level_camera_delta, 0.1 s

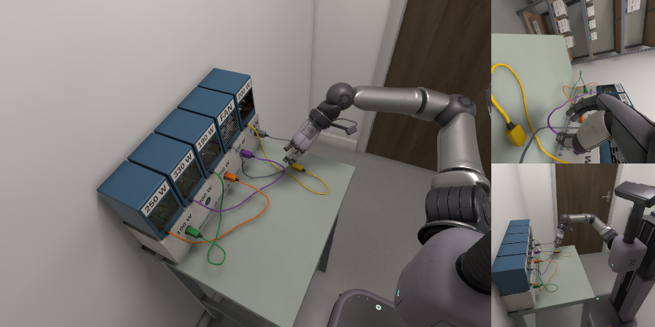R 51 635 541, -46 87 16, -56 -14 -82, 29, tips 12 19 104, 20 60 105, 5 60 105, -8 34 55. Base. Camera 1579, -10 77 63, 99 13 0

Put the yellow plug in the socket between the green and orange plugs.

R523531517500503499501t500500500i500500500m500500500r500500500 B500500500
